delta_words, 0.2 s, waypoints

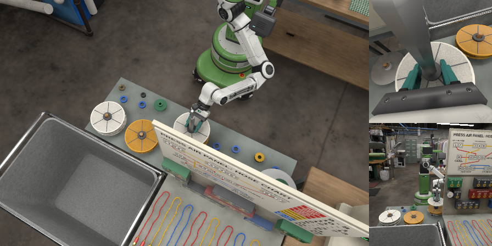R 19 1375 520, -44 62 -65, -83 0 56, 49. Base. Camera 1548, -1 93 37, 100 1 0

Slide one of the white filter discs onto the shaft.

R right 1 down 41 tipaway 0 close 10 B500500500
